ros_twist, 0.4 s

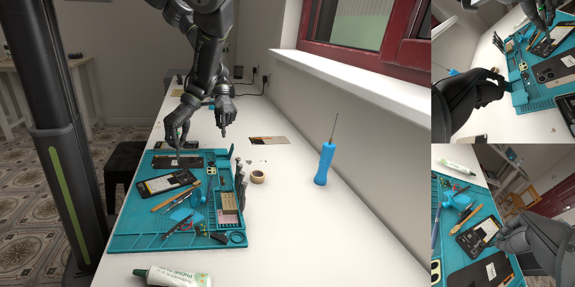R 258 -228 853, -5 -1 -100, -87 -48 5, 2, tips 13 31 105, 20 46 105, 5 47 106, -8 34 52, -18 34 47. L 421 -119 842, -6 0 -100, -13 99 1, 0, tips 28 -65 79, 24 -89 104, 5 -33 54, -8 -32 49, -18 -31 46. Base. Camera 189 -866 1180, 24 86 -45, 96 -26 2

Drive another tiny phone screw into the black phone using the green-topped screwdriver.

right_twist: {linear: {x: 0.000, y: 0.000, z: -0.001}, angular: {x: 0.00, y: 0.00, z: 0.00}}
right_gripper: {position: 0.000}
right_thumb: {thumb_x: 0.000, thumb_y: 0.000, thumb_z: 0.000}
right_index: {index_x: 0.000, index_y: 0.000, index_z: 0.000}
right_middle: {middle_x: 0.000, middle_y: 0.000, middle_z: 0.000}
right_ring: {ring_x: 0.000, ring_y: 0.000, ring_z: 0.000}
right_little: {little_x: 0.000, little_y: 0.000, little_z: 0.000}
left_twist: {linear: {x: 0.000, y: 0.000, z: 0.000}, angular: {x: 0.00, y: 0.00, z: 0.00}}
left_gripper: {position: 0.000}
left_thumb: {thumb_x: 0.000, thumb_y: 0.000, thumb_z: 0.000}
left_index: {index_x: 0.000, index_y: 0.000, index_z: 0.000}
left_middle: {middle_x: 0.000, middle_y: 0.000, middle_z: 0.000}
left_ring: {ring_x: 0.000, ring_y: 0.000, ring_z: 0.000}
left_little: {little_x: 0.000, little_y: 0.000, little_z: 0.000}
cmd_vel: {linear: {x: 0.000, y: 0.000}, angular: {z: 0.000}}
